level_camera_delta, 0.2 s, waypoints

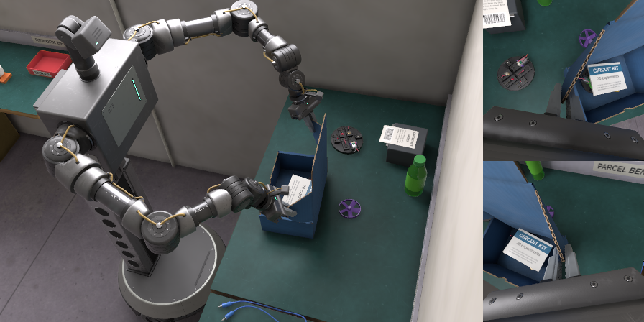R -23 1449 935, 60 79 15, 23 1 -97, 8. L 79 1451 1289, 32 89 -32, -71 0 -70, 10. Base. Camera 1664, -10 78 62, 99 13 0

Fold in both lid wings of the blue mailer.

R494499520500523500501 L484500486500477500499 B500500500
